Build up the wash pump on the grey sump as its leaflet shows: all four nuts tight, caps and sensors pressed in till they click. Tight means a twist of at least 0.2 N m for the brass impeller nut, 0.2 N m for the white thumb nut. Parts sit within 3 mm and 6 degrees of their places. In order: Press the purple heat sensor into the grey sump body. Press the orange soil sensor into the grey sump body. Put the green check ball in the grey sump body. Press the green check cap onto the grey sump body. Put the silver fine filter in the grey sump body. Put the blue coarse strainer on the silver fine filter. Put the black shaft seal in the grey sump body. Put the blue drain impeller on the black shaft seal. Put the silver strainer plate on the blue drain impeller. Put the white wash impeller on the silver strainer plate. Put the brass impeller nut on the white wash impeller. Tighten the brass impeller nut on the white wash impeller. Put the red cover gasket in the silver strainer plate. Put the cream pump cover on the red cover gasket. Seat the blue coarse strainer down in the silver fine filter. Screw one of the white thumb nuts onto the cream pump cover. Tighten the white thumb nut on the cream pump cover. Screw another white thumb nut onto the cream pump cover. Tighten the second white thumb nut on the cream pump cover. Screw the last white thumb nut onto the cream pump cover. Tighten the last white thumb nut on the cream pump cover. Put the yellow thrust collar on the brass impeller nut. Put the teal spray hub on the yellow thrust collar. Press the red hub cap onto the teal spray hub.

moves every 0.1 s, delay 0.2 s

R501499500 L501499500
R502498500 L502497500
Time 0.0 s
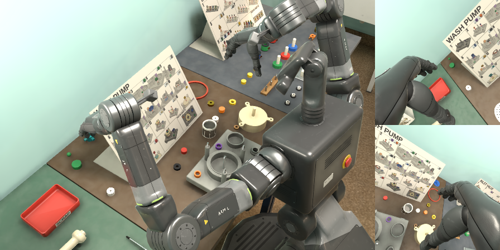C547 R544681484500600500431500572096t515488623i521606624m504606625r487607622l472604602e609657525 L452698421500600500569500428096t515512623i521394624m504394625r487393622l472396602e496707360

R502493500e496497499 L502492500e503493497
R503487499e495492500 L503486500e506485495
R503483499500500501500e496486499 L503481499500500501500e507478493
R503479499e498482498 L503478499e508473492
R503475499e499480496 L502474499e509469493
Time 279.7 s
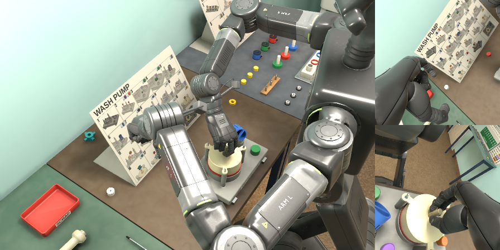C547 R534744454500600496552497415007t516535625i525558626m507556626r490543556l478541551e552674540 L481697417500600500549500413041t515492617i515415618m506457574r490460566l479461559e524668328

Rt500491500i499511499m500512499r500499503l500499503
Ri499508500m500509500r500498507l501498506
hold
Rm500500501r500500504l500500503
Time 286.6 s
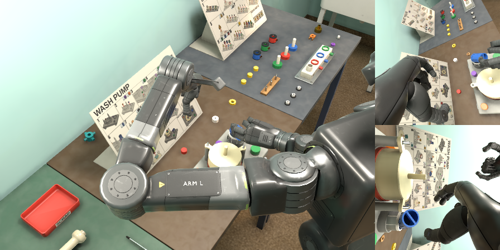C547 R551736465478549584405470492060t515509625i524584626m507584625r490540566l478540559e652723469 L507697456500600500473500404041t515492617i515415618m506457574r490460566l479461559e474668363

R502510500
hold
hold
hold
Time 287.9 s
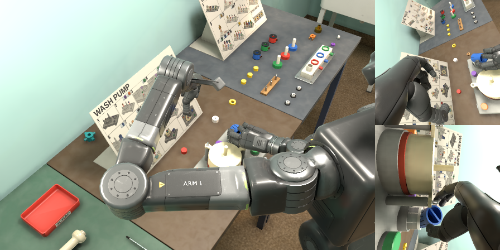C547 R549747473478550584405471493048t515517624i524580626m507580625r490540565l479539559e653723469 L507697456500600500473500404041t515492617i515415618m506457574r490460566l479461559e474668362

Rt500503500i500497500m500497500
Rt500505500i500495500m500495500
Rt500505500i500495500m500495500
Rt500505500i500495500m500495500
Rt500504500i500495500m500495500
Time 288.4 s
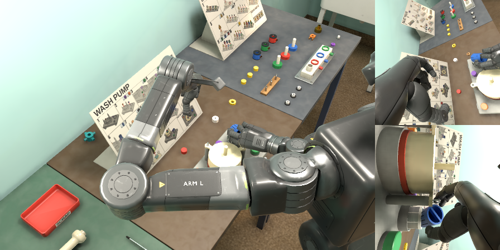C547 R549747473478551584405471493046t515517625i524577626m507577625r490541566l479539560e654723469 L507697456500600500473500404041t515492617i515415618m506457574r490460566l479461559e474668362

Rt500504500i500495500m500495500
Rt500499500i500497500m500495500
Rt500503499m500499499
Rt500511498i500496499m500497499r500500498l500500498
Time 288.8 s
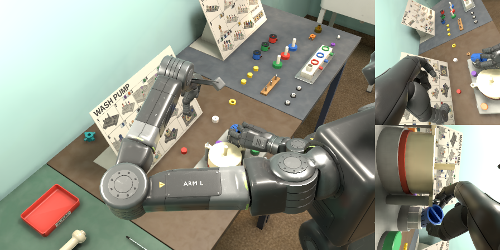C547 R549747473478551584405471493038t515520625i524572626m507572626r490541566l479539560e654723469 L507697456500600500473500404041t515492617i515415618m506457574r490460566l479461559e474668362

Rt501518496i499493498m499495498r500500497
Rt501519496i499492498m499493498r500500497l501500497
Ri499490498m500491497r500500497
Rr500500497l501501498
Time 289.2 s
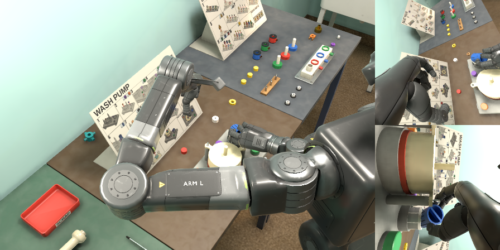C547 R549747473478551584405471493035t515522624i524572625m506572625r490541564l478539558e654723469 L507697456500600500473500404041t515492617i515415618m506457574r490460566l479461559e474668362

R501498499r500500497l501500498
R502496498t502517496r500500497l500500498
R502492497
R502489496m499492498r500501497l500500498
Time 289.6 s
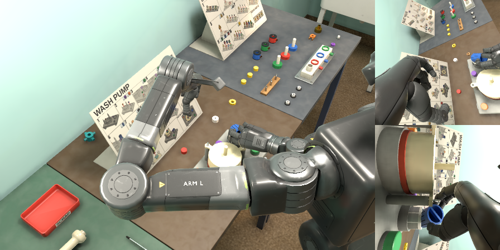C547 R549747473478551584405471493035t515522624i524571625m507571625r490540561l479540555e654723469 L507697456500600500473500404041t515492617i515415618m506457574r490460566l479461559e474668362

R502487496
R503485495e496496504
R503485495r499501498l500501499
R502486495
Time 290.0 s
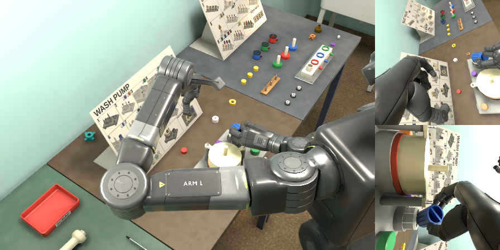C547 R549743471478551583405471493035t515521624i524571625m506571625r490541558l479540553e653722470 L507697456500600500473500404041t515492617i515415618m506457574r490460566l479461559e474668362

R502491497
Rr500501499l500501499
hold
hold
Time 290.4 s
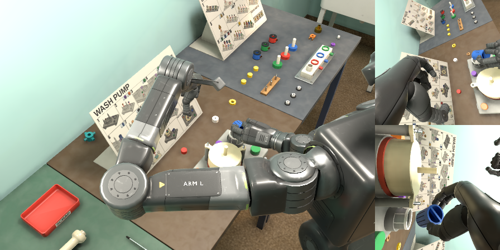C547 R550739470478551583405471493035t515521624i524571625m506571625r490542557l478541552e652721471 L507697456500600500473500404041t515492617i515415618m506457574r490460566l479461559e474668362

hold
R500496503493501499500
R499493506487501498500
R498491508483501497500
R499492508482502497500
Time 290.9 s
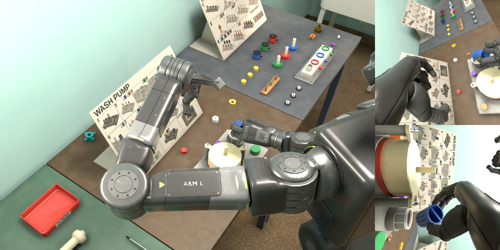C547 R550738471480558579404472496035t515521624i524571625m506571625r490543556l478541551e652720472 L507697456500600500473500404041t515492617i515415618m506457574r490460566l479461559e474668362

R499492509482502497500e496488510
R499493509482502497500e497487510
R499493510483502497500e497487510
R499493509483501497500
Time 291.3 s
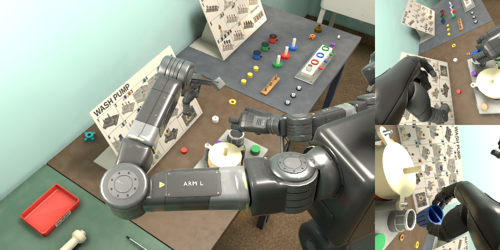C547 R549736474485577562403476505035t515521624i524571625m506571625r490543556l478541551e651716475 L507697456500600500473500404041t515492617i515415618m506457574r490460566l479461559e474668362

R499494510482501497500
R499495510482502497500
R499497510482502497500
R498498510483502497500
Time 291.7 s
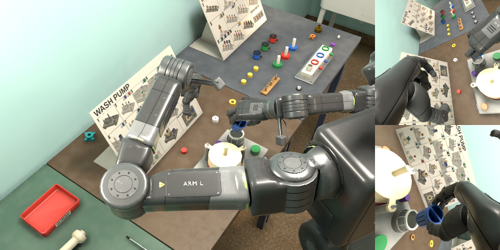C547 R548735477490590542402483513035t515521624i524571625m506571625r490543556l478541551e650712479 L507697456500600500473500404041t515492617i515415618m506457574r490460566l479461559e474668362

R499498510483502498500
R499499510483502498500
R499501510483502497500
R499503509483501497500
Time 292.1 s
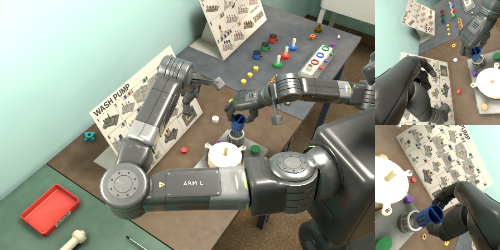C547 R547735481495598519402491519035t515521624i524571625m506571625r490543556l478541551e649709480 L507697456500600500473500404041t515492617i515415618m506457574r490460566l479461559e474668362

R500507506488501498500
R501509503493501500500
R501507500
hold
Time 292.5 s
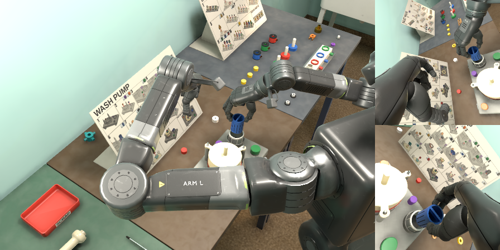C547 R547738483498600501402498521035t515521624i524571625m506571625r490543556l478541551e648709480 L507697456500600500473500404041t515492617i515415618m506457574r490460566l479461559e474668362

hold
hold
R502501498500499500500
R502503498
hold
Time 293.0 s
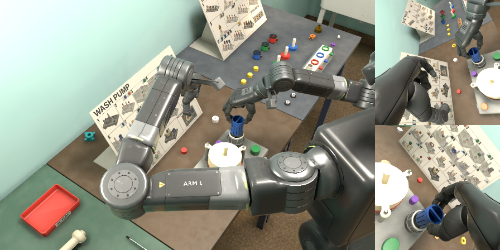C547 R547739483497600501402497521035t515521624i524571625m506571625r490543556l478541551e648709480 L507697456500600500473500404041t515492617i515415618m506457574r490460566l479461559e474668362

R502501500
R502501499
R501502499
R501503499
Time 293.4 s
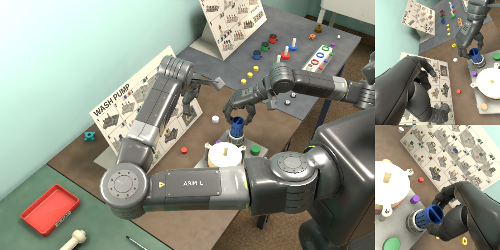C547 R547740482498600500402498520035t515521624i524571625m506571625r490543556l478541551e648710480 L507697456500600500473500404041t515492617i515415618m506457574r490460566l479461559e474668362

R501503500
R502502500
R502502499
hold
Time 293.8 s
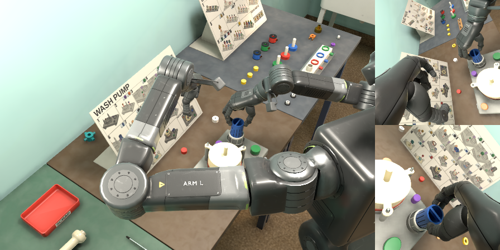C547 R547742483498600500402498520035t515521624i524571625m506571625r490543556l478541551e649710479 L507697456500600500473500404041t515492617i515415618m506457574r490460566l479461559e474668362

hold
R501498500
hold
R501500500
R501505499
R501512499
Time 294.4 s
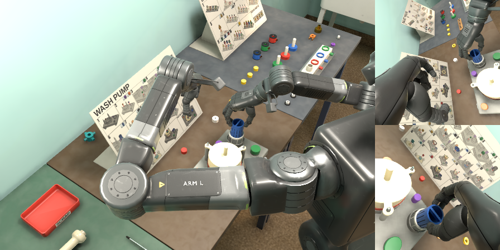C547 R547742482498600500402498520035t515521624i524571625m506571625r490543556l478541551e649711479 L507697456500600500473500404041t515492617i515415618m506457574r490460566l479461559e474668362

R501516499
R502518500
R502515500500500500500
R502511500
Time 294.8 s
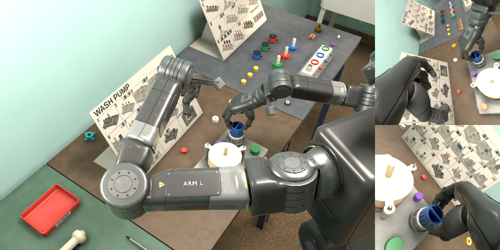C547 R547748482498600500402498520035t515521624i524571625m506571625r490543556l478541551e649713477 L507697456500600500473500404041t515492617i515415618m506457574r490460566l479461559e474668362

R501506499
R501502499
hold
hold
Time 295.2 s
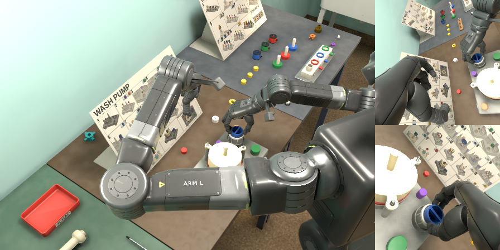C547 R547752482498600500402498520035t515521624i524571625m506571625r490543556l478541551e650714476 L507697456500600500473500404041t515492617i515415618m506457574r490460566l479461559e474668362

Rt501509499i499495499m500496499
Rt501500500i500499500m500499500
Rt500499500i500501500m500501500
Rt500499500i500502500m500502500
Rt500499500i500503500m500503500
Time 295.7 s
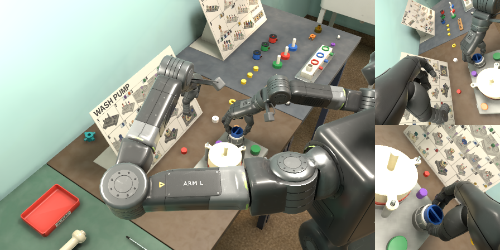C547 R547752482498600500402498520038t516519624i524572626m506572625r490543556l478541551e650714476 L507697456500600500473500404041t515492617i515415618m506457574r490460566l479461559e474668362

Rt500498500i500503500m500503500
Rt500492500i500508500m500508500r500500503l500499501
Ri500508500m500508500r500499504l501498505
Rr500498507l500499504
Rl500499503
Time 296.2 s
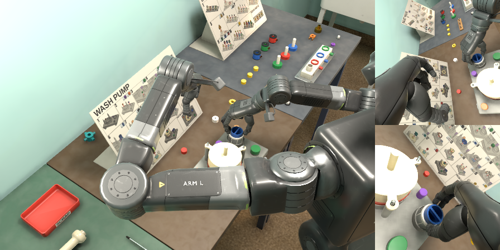C547 R547752482498600500402498520049t516515625i524579626m506579625r490542557l478541552e650714476 L507697456500600500473500404041t515492617i515415618m506457574r490460566l479461559e474668362

Rr500501503l500500502
Rt499500500r500500502
R501496500r500500502l501500502
R501491500r500499502
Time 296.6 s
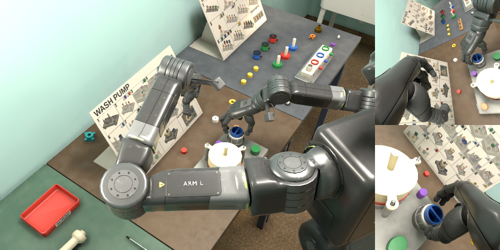C547 R547752482498600500402498520056t516511624i524582626m506582625r490541563l478539556e650714476 L507697456500600500473500404041t515492617i515415618m506457574r490460566l479461559e474668362

R501482499l500500502
R501472499l500500502e497486509
R501473500
R501485500
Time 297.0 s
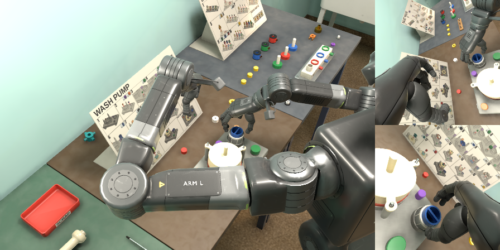C547 R547747482498600500402498520056t515511624i524582626m506582625r490540566l478539558e649712478 L507697456500600500473500404041t515492617i515415618m506457574r490460566l479461559e474668362

hold
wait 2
Lt500502501i501497502m500500504
Lt501508505i503490506m499495523
Lt499515506i505485506m498472544
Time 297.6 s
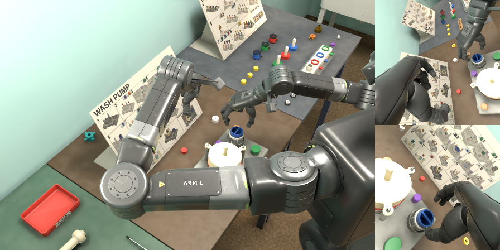C547 R547742482498600500402498520056t515511624i524582626m506582625r490540566l478539560e649710479 L507697456500600500473500404041t515492617i515415618m506457574r490460566l479461559e474668362

Lt499516504i506488504m498448543
Lt500511501i506491500m498449525
Lt501506500m503464507
Lt500503499m502483500
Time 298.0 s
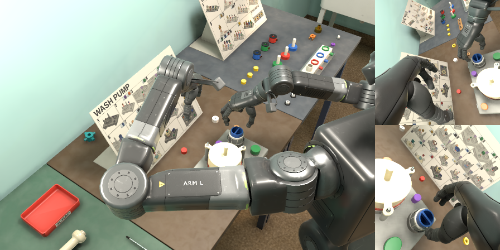C547 R547742482498600500402498520056t515511624i524582626m506582625r490540566l478539560e649710479 L507697456500600500473500404084t515508624i521398625m504419623r490460566l479461559e474668362

Lt500501500
R502497500t500497500i500503500m500503500 L502500501t500496501i500507501m501503500
R507487502 L505508509500498500500t500490501i500513501m501511500
R514477504500501500500 L509519519500495500500t500486501i500515501m500512500
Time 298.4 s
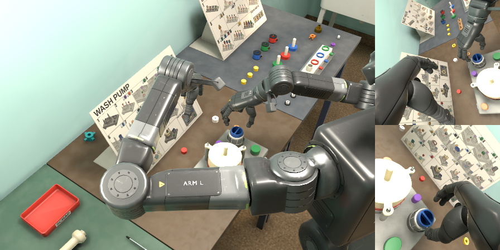C547 R547742482498600500402498520057t515511624i524582626m506583625r490540566l478539560e649710480 L507697456500600500473500404096t515512623i524395624m506394625r490460566l479461559e474668363

R527472509500502500500 L513528528500492500500t500488501i500513500m500512500
R537472512500503499500 L516534534500491500500i500513500m500512500
R545473515500504499500 L516536536500491501500i500512500m500512500
R546474514500505499500 L516537536500490501500t500498498i500505500m500512500
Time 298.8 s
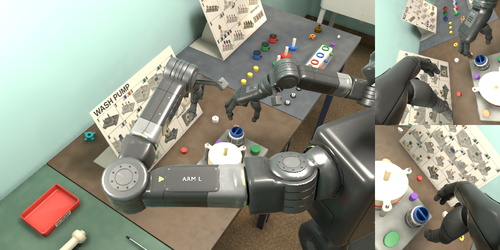C547 R554734485498600501403498522062t515509624i524585626m506585625r490540566l478539560e656706482 L510706464501600500480500402071t515497627i524413625m506409625r490460566l479461559e474673373

R546475514499505500500 L516536535501490501500t500493499i500505500m500505500
R545475514499504500500 L516536536501490500500t500490500m500505500
R546475514500504499500 L515536536501490500500t500489500
R546475514500504499500 L515537537501490501500t500497500i500502500m500504500e518519537
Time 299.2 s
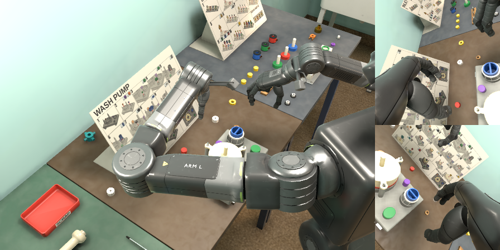C547 R572724491498600500404498529062t515509624i524585626m506585625r490540566l478539560e672701484 L517721479500600499494499400055t515492624i524423625m506421625r490460566l479461559e478681388

R546475515500504499500 L515537536501490501500i500501500m500501500
R545476515499504499500 L515536536501491501500t499500500
R545475514499504499500 L515537536500490500500t500493500i500502500m500502500r500500499
R545475514500504499500 L515537536500490500500t500497500i500499500m500499500r501500500
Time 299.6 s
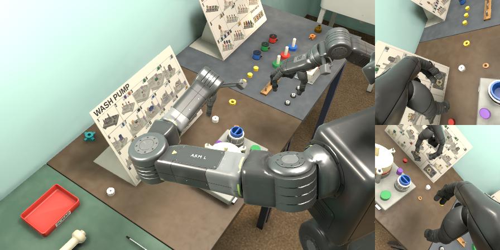C547 R590714497499600501406499534062t515509624i524585626m506585625r490540566l478539560e688694482 L522736495500600500507500400046t515486625i524425625m506425625r490460566l479461559e486689403

R545476514500504499500 L514536535501490500500t500497500i500501500m500501500r500500499
R542477513500504500500 L513535533501491501500t500501500i500498500m500499500r500500501
R536480511499504500500 L511531528501492501500i500499500r499500500
R531482509499503499500 L509527523501493501500m500499500e528510522
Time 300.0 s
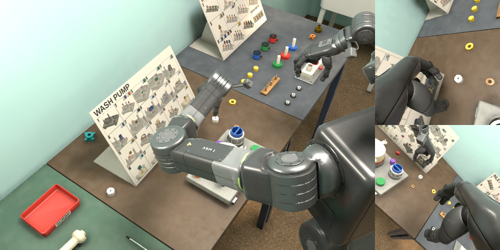C547 R609704503500600500408500539062t515509624i524585626m506585625r490540566l478539560e702687477 L528752510501600499521499402042t515482625i524425625m506425625r490460566l479461559e499697416

R524486507500502499500 L504523515501495500500
R518488505e512490493 L501519509
R509493501500501500500e507491496 L500511502t500499500
Re504495498
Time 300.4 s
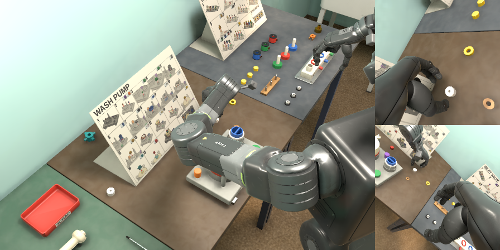C547 R621698508500600500410500543062t515509624i524585626m506585625r490540566l478539560e709682473 L532763518500600499529499404043t515483625i524424625m506424625r490460566l479461559e509701423

hold
R499499499
L499499499
hold
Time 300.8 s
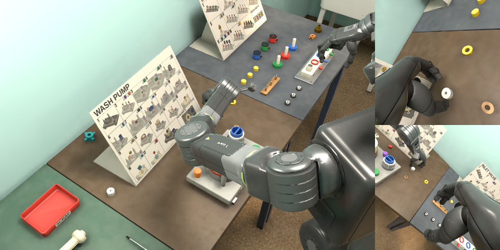C547 R623697508500600500410500544062t515509624i524585626m506585625r490540566l478539560e710681472 L532765519500600500529500404043t515482625i524424625m506424625r490460566l479461559e509702423

R499499498
R498499498
hold
hold
hold
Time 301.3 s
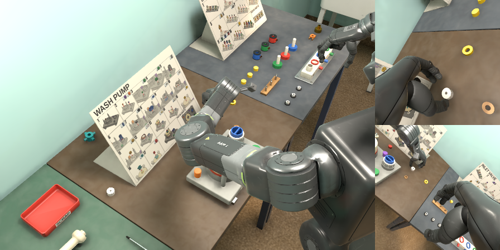C547 R622697508500600500410500544062t515509624i524585626m506585625r490540566l478539560e710681473 L532765519500600500529500404043t515482625i524424625m506424625r490460566l479461559e509702423

L497506497t500499500
L495513496t500494499i500502500m500503499r500500499
L495517495t500497500m500502500r501500500
L498515497t500497500i500501500
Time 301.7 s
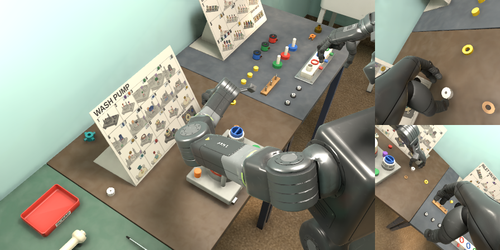C547 R622697508500600500410500544062t515509624i524585626m506585625r490540566l478539560e710681473 L531768518500600500529500404041t515480624i524425625m506425625r490460566l479461559e509703422

L499512499t500494499i500503500m500503500r500500499l500500499
L500510499500499500500t500499500i500501500m500501500r499500500l500500501
Lt500502500i500501500m500501500l500500501
Lr500500501
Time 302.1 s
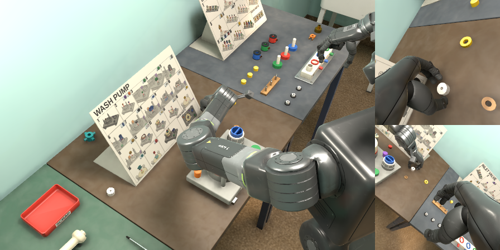C547 R622697508500600500410500544062t515509624i524585626m506585625r490540566l478539560e710681473 L530773518500600500529500404032t515475624i524428625m506428625r490460565l479461559e511705422

hold
Lt500498500i500502500m500502500
Lt500495500i500505500m500505500
L500499499
Lt500496500i500505500m500505500
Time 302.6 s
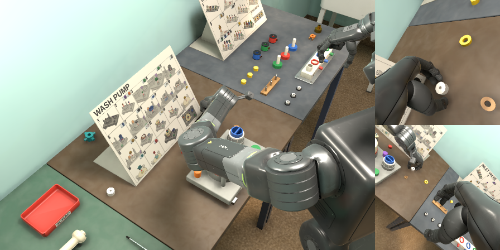C547 R622697508500600500410500544062t515509624i524585626m506585625r490540566l478539560e710681473 L530774518500600500530500405032t515476624i524430625m506430625r490460566l479461560e511705422

Lt500496500i500505500m500505500
Li500505500m500505500
Lt500496500i500505500m500505500
Lt500501500i500499500m500505500
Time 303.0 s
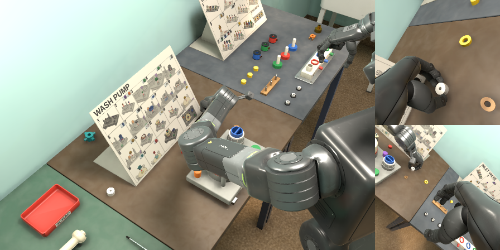C547 R622697508500600500410500544062t515509624i524585626m506585625r490540566l478539560e710681473 L531774518500600500530500405021t515472624i524435626m506436625r490460566l479461560e511706422

Li500499500m500505500
Lt500497499i500503499m500500499
Lt500490498i499506499m500501499r500500498l500500498
L499497499r500500497
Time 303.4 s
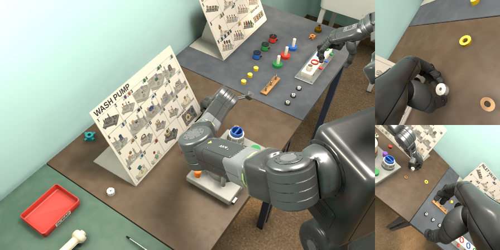C547 R622697508500600500410500544062t515509624i524585626m506585625r490540566l478539560e710681473 L531774518500600500530500405020t515473624i524436625m506440625r490460566l479461560e511705422

L499493499t501490498i499505499m500503499r500500497l501500497
L499489499i499506498m500504498r500500497
L500486499r500500497l501499497
L500485498r500500497
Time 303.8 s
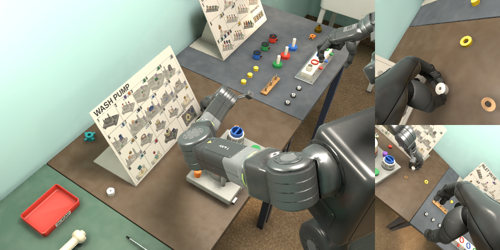C547 R622697508500600500410500544062t515509624i524585626m506585625r490540566l478539560e710681473 L530772518500600500530500405018t515470624i524436626m506439625r490460563l479461557e511705422

L500486498t501490498r500500497l500500498
L499490498r500500497l500500498
Lt501489497l500500498
Lr500499498l500499498
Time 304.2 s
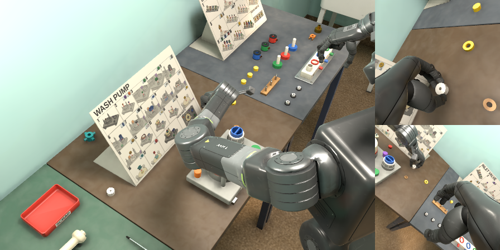C547 R622697508500600500410500544062t515509624i524585626m506585625r490540566l478539560e710681473 L531767518500600500530500405018t515471625i524437625m506439625r490460559l479460554e509703422

Lt502489497i499507499m500504499l500499498
Li499507498r500499499
L500499499r500499499l500499499
L499499499t501489497m499505498
